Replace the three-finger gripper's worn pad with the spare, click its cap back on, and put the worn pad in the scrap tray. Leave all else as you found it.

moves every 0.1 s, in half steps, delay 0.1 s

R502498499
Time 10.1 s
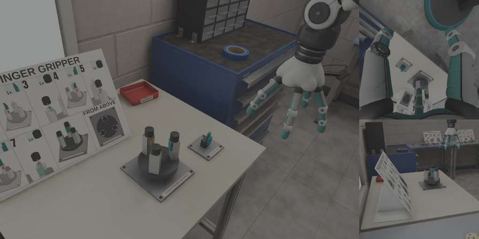C538 R577593388500600500419500442158t500410647i585472647m553573647r447573647l415472647e619451341

B503501500
B510503500
R503500501 B519505500
B528508500
B536511501
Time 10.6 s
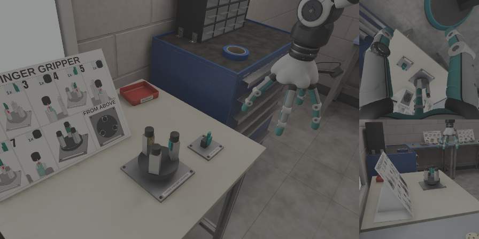C538 R573593391500600500419500442158t500410647i585472647m553573647r447573647l415472647e616451344

B542512501
B545513500
B545513500
B544513500
B541512501
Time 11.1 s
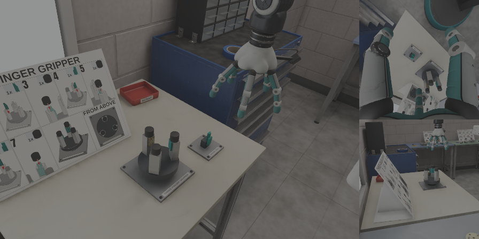C538 R553594407500600500419500441158t500410647i585472647m553573647r447573647l415472647e597451358

B535510501
B528508500
B520505500
B510502500
hold
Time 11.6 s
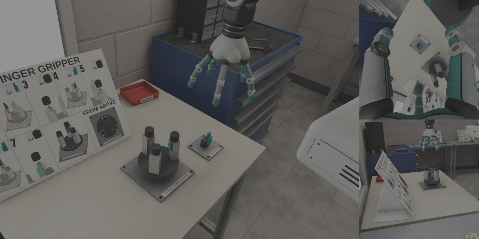C538 R540594417500600500419500441158t500410647i585472647m553573647r447573647l415472647e583451369

hold
hold
hold
hold
hold
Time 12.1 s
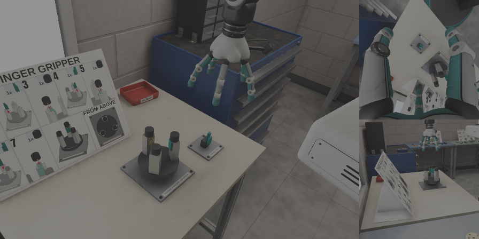C538 R540594417500600500419500441158t500410647i585472647m553573647r447573647l415472647e582451370

hold
hold
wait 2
Ri502499499l498499499
Ri510497495l490497495
Ri519494489l481494489
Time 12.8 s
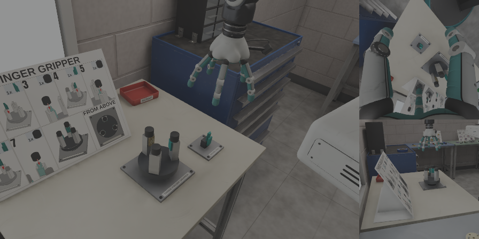C538 R540594417500600500419500441158t500410647i586472646m553573647r447573647l414472646e582451370

Ri518494489l482494489
Ri516495489l484495489
Ri512496491l488496491
Ri507498494l493498494
Ri504499496l496499496
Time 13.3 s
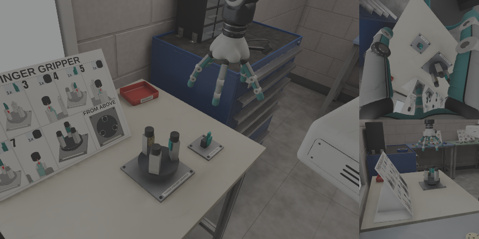C538 R540594417500600500419500441158t500410647i611464631m553573647r447573647l389464631e582451370

hold
R501498497t500504500m498497500r502497500
R495498496t500507500m496494500r504494500
R493498495t500510500m494492500r506492500
R493498495t500510500m494492500r506492500
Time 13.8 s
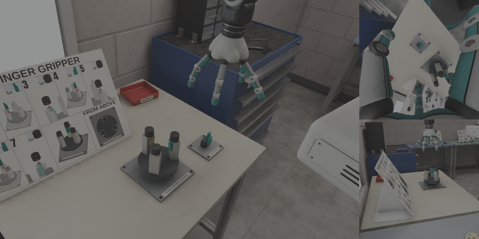C538 R539593416500600500419500441153t500415647i612464629m550568647r450568647l388464629e582451370

R489498492t500509500m494491500r506491500
R481500489t500507500m494491500r506491500
R475500486t500505500m494491500r506491500
R472498485t500505500m493491500r507491500
R467498483500498500500t500506500m493491500r507491500
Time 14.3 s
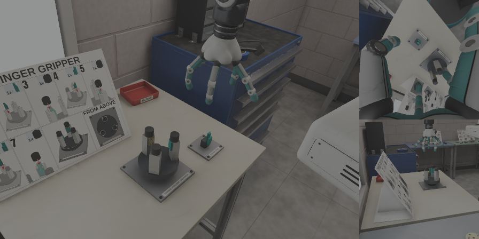C538 R533594414500600500419500441123t500428647i613464629m540555647r460555647l387464629e579452369

R462500479t500507500m493491500r507491500
R459502476t500508500m493491500r507491500
R455502478501498502500t500508500m493491500r507491500
R455502478t500509500m493491500r507491500
R454502476t500509500m493490500r507490500
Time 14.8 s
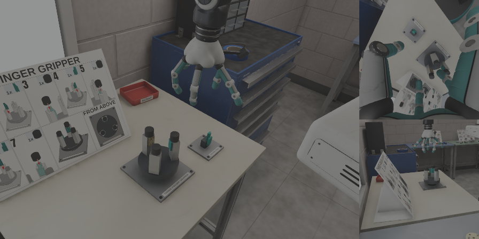C538 R521594408501600501420501440093t500439647i613464629m530542647r470542647l387464629e574453367

R455506474498498501500t500509500m493490500r507490500
R454506476t500509500m493490500r507490500
R455508478t500510500m493490500r507490500
R454508476t500511500m493490500r507490500
R454512476501498502500t500511499m496495499r504495499
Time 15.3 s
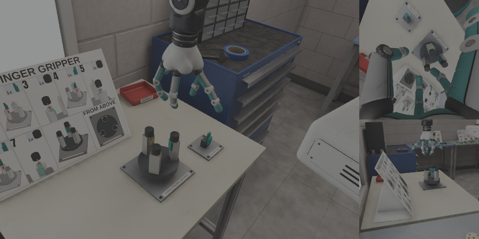C538 R508597402501600500420500439061t500454647i613464629m520528647r480528647l387464629e566457366

R457514477t500511499m497495499r503495499
R462516479t500511500
R466516482498498501500t500511500m499498500r501498500
R471520483t500506497i499500501m495494497r505494497l501500501
R475524486t500501500i501500500m499500500r501500500l499500500
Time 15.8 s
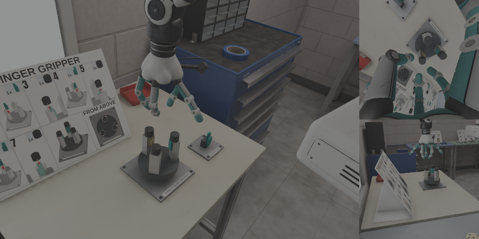C538 R496601396501600500421500438040t500471647i613464629m516522646r484522646l387464629e558463365

R480522488t500501501
R489518492501498502500t500507498i498501502m497496498r503496498l502501502
R494514496t500518492i495502505m492488494r508488494l505501505
R496516497t500499500i499500500m501501501r499501501l501500500
R498514496t500494503m504505503r496505503
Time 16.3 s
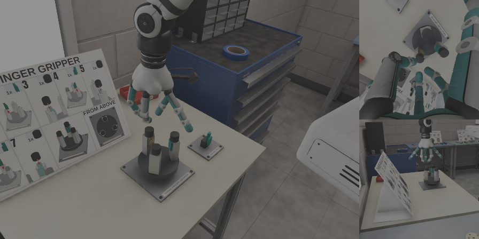C538 R492607394500600500422500437019t500482642i611464631m510514643r490514643l389464631e553468365

R501510497
R502506499i504499496l498499498
R502504499i504499496l499500500
R502502499
hold
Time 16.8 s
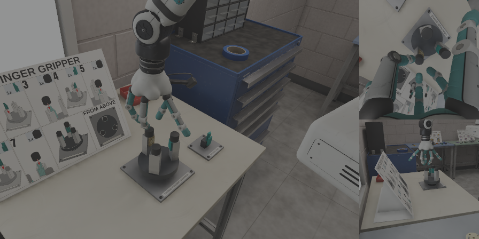C538 R491610393500600500422500437037t500473646i609465632m515521647r485521647l387463629e551470365

Rl501500500
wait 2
Rl496499496
Rl496499496
R504496500
R506496499l496499496
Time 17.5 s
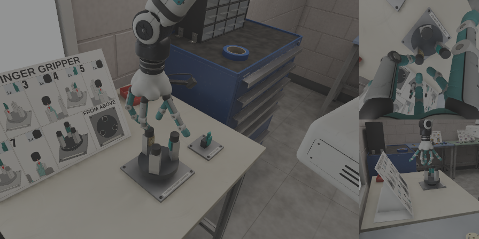C538 R491610393500600500422500437037t500473646i609465633m515521647r485521647l390464632e551470365

R504496500l496499496
hold
hold
hold
R502504499
R502512499
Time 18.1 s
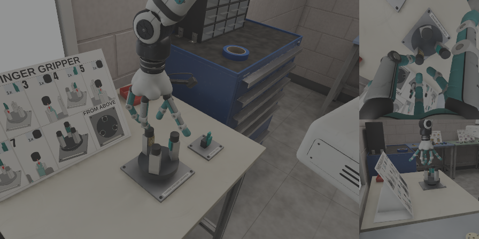C538 R491610393500600500422500437037t500473646i609465633m515521647r485521647l389464631e551469365

R502524499
R502532499500502500500
R502530499
R503522501t500501500m499499500r501499500l498499498
R504516500t500504500m497496500r503496500
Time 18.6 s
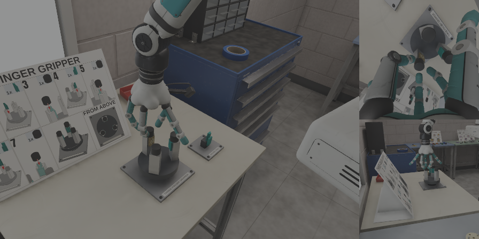C538 R491618393500600500422500438037t500473646i609465633m515521647r485521647l389464631e548474367

R504508500
R502502499t500504500m497496500r503496500
R502500499t500504500m497496500r503496500
Rt500504500m497496500r503496500
Rt500504501m498497500r502497500
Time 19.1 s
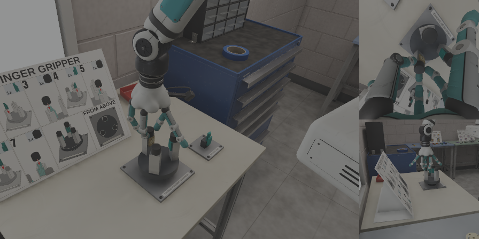C538 R491620393500600500421500438026t500479646i609465633m512517647r488517647l389464631e547475367

Rt500504500m500500499r500500499
Rt500505500
Rt500507496i503499497m495493496r506493496
R503492501t500517489i501499499m488484490r512484490l501500501
R502482499t500525481i498500502m483476483r517476483l504501504
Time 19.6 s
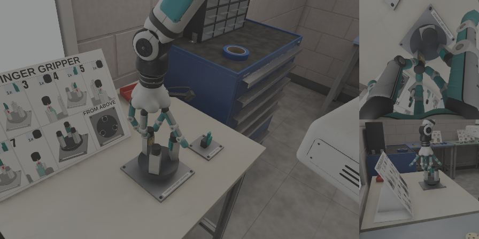C538 R491620393500600500421500438022t500483646i609465633m512516647r488516647l389464631e547475367

R502466499t500526480i495501504m482476481r518476481l507502506
R504456498t500526481i494502505m483477482r517477482l507502506
R500456496i494502505l506502505
R492466488l505502503
R480484474i497501502
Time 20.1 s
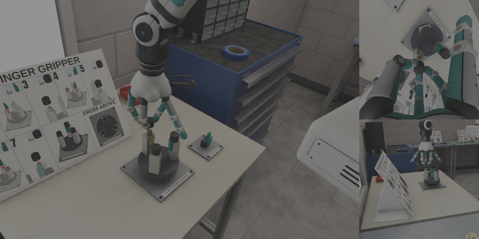C538 R490611393500600500421500438019t500484645i602467638m511515646r490515646l397466638e550470365

R466502461
R457524448
R452542442i497501502l497499498
R451556440
R453564443
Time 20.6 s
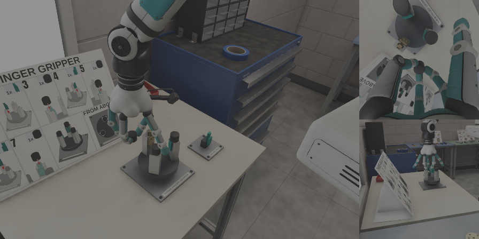C538 R479616380500600500421501438019t500484645i599468640m511515646r490515646l404469643e544475360

R457572448
R462576452
R468578460499498503500
R478576471
R489564483
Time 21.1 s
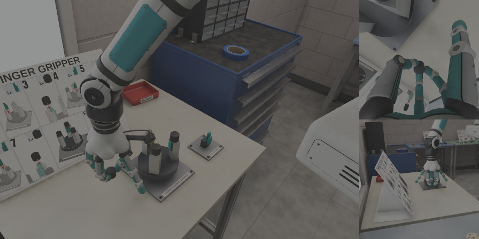C538 R468638367500600500422500437019t500484645i597468642m511515646r490515646l402468642e532494354

R495548491
R500534496
R502522499
R502512499500500500500
R502506499t500520487i499500500m486483487r513482487l499499499
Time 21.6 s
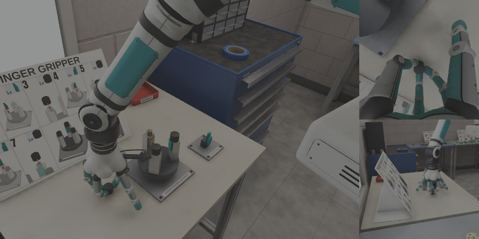C538 R466649365500600500422500437019t500484645i597468642m511515646r490515646l402468642e528505353

Rt500507496i499500500m495494496r505494496l499500500
R503498501t500499500i501500500m501500500r500501500
Rm500501500
Rm500501500r500501500
Rt500500499r499500500l501500501
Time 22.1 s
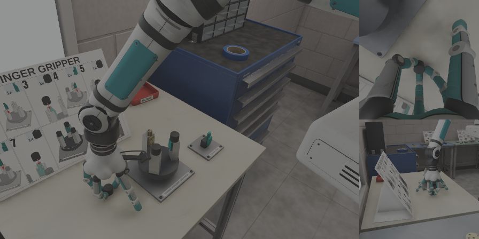C538 R466650365500600500422500437023t500481646i598468641m512516647r489517647l402468641e528506353

Rt500498499m501502499r498502499l500500501
Rt500496499m502503499r497503499l501500501
Rl501500500
Rt500498500i505498497l495498497
Rt500499502i509497493r499501501l492497494
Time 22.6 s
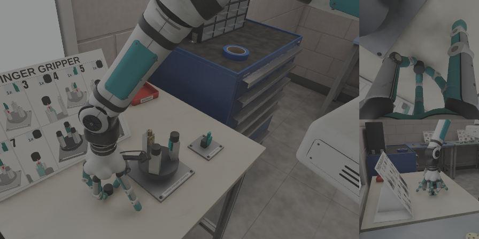C538 R466650365500600500422500437030t500478645i598468641m514519646r486519646l404469642e528506353

Rt500499502l489496492
Rt500499501i506498495l490497492
Rt500499500i505498496m500500501l492498493
Ri510497491
hold
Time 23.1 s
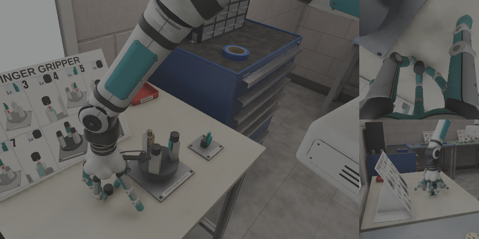C538 R466650365500600500422500437032t500476646i604466637m514520646r486520647l391465633e528506353

R504490498i507498494
R504478498t500501500m499498500r501498500l496498496
R503460501m499499499r501499499
R506444504t500504498i501500499m497496498r503496498l497499497
R516426514t500501500i501500499m499498500r501498500l496499497
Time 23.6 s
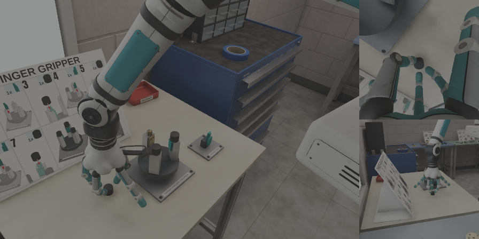C538 R466644365500600500422500437030t500477646i612464630m513518647r486519646l390464632e529502353

R524416526m500499500r500500501
R535414538t500503499i501500499m498498499r501498499l498499498
R546420546t500500501i502499498m499500500r501499500l498499498
R554428553t500501500
R557434558t500503499i501499499m498497499r502497499l502501502
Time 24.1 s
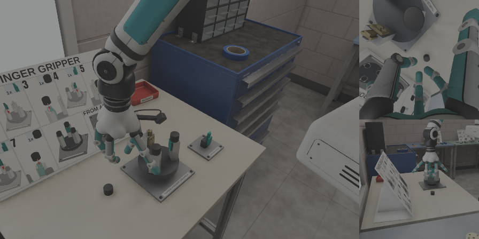C538 R475622375500600500422499437025t500479646i611464631m511516646r488517646l387463629e538483356

R559446562t500501500i502499498m501500500r499500500l500501500
R558458560t500504499i500500499m499497499r502497499l501500501
R551478550t500499501i501500499m501501501r499501501l499499499
R540496538
R525516523m501502501
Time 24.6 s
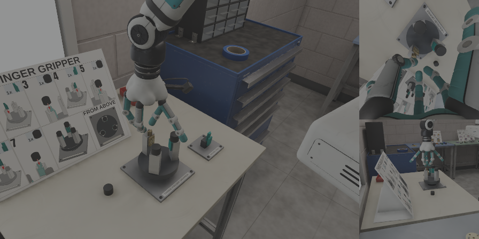C538 R490612390500600499422499437021t500481646i612464630m511515646r489515646l387463629e549471363

R513530511
R506532504
R503524501t500501500m499499500r501499500
R504516498t500504500m497496500r503496500
R504510498
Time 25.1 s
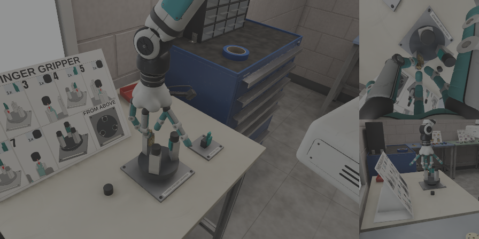C538 R492619393500600500422500437023t500481646i613463629m512516647r488516647l387463629e548474367

Rt500504500m497496500r503496500
Rt500504501m497496500r500500499
R503498501500502500500t500504500m497496500r499500499
Rt500505500m497496500
Rt500506500m497495500
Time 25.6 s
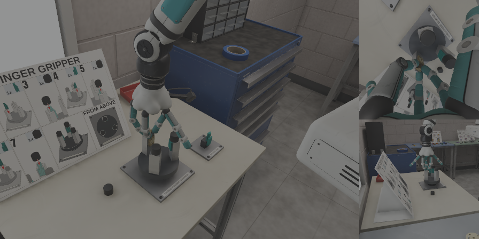C538 R492620393500600500422500438013t500487647i613463629m507510647r490514646l387463629e547475367

Rt500502500m499499499
R502496499t500503497i499500501m497496497r502496498l501501501
R502490499t500507494i495502505m495493494r505493496l504502503
R503478501t500507495i494502505l507503506
R503458501i494502505
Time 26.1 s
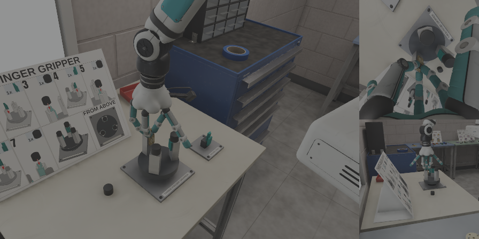C538 R492619392500600500421500438008t500490646i611464631m506509646r491513646l390464632e547475367

R503444501t500507496i494502505m495494496l506502505
R502440499t500508495i494502505r505494496l506502505
R495444496t500509495i494502505m495493495l506502504
R478460489500506500500t500505497i494502504m496496497r503496498l506502504
R460478480503512501500i497501502l507502504
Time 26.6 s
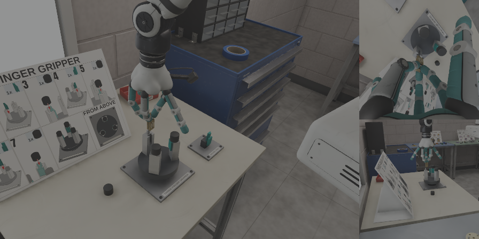C538 R491605392500600500421500439007t500490645i602467639m506508646r491513646l399468639e553467364

R441500472503518501500l507502504
R425514464503526501500i497501502l507502504
R419528461504532503500l506502503
R419538461502532504500t500506497r504495497
R420546462503532505500t500507496m495495496r505494496l503501501
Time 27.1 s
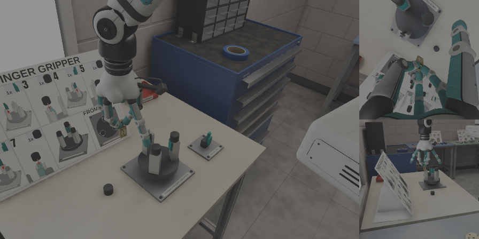C538 R471608383500600503409501459008t500490645i597469642m506508646r491513646l408470644e544475359

R423552463505534504500t500508496m495494496
R428560465503534505500t500508495m494494495r505493495
R433568467503532505500
R446572474503530505500r505493496
R458572479503528505500
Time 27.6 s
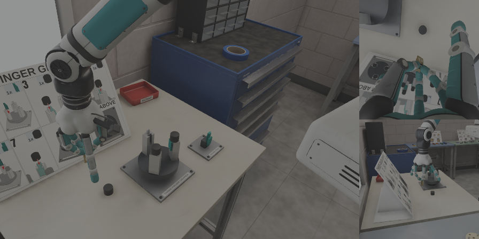C538 R450625374498600506401499489007t500490645i596469642m506508646r491513645l411471645e531496354

R476564488503520505500
R490552494502510504500
R499534498499504503500t500506497m495495497r504495497
R502522499t500505497m496496497r503496497
R503514501t500505498
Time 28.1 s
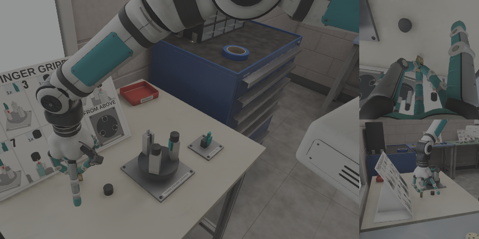C538 R445640371497600507400497502007t500490645i596469642m506508646r491513646l411471645e526514352

R502508499t500504498m497497498r503497498
Rt500501499m499499499r501499499
Rt500500499m500501500r500500501
R504498500t500499500m500501500
Rm500501500r499501500
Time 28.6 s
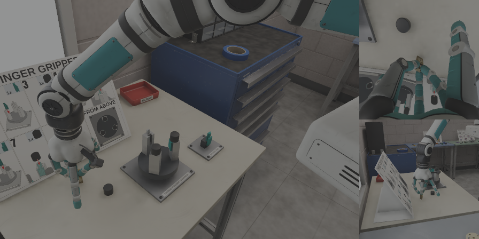C538 R445642371497600507400497502010t500489646i596469642m507509646r490514646l411471645e526516352

Rt500499500m501501500
Rt500497500m502503500r498503499
Rt500495500m503503500r498504500
Rt500495500i505498497m503504500r498503500l493498497
Rt500496500i509497494m503504500l485495491
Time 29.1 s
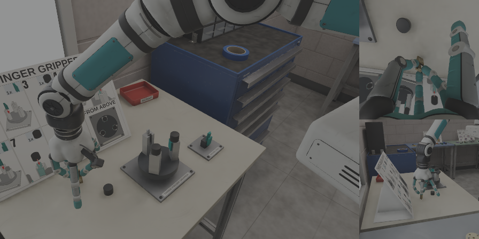C538 R445642371497600507400497502017t500485646i596469642m509512646r489517646l411471645e526515352

Rr500500501l484495491
Rt500498501i506498495r500499501l486495490
Ri504499497r501498501l490497492
Ri504499497r501498500l493498494
Ri505498496
